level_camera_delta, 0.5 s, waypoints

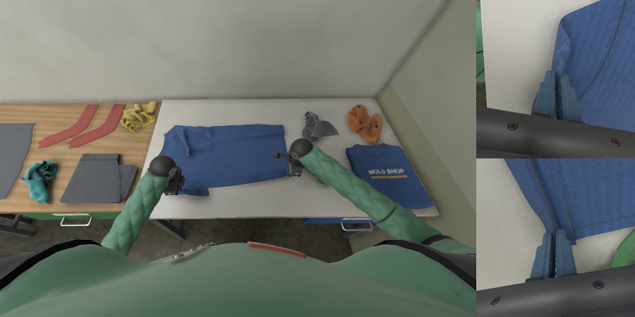R 246 824 428, 0 100 4, 1 -4 100, 4. L -262 790 330, -1 100 3, 1 -3 100, 5. Base. Head 0 58. Camera 1675, 0 85 53, 100 0 0

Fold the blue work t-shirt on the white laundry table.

R500482515504500500496 L500452544503500500501 B500500500 E500500
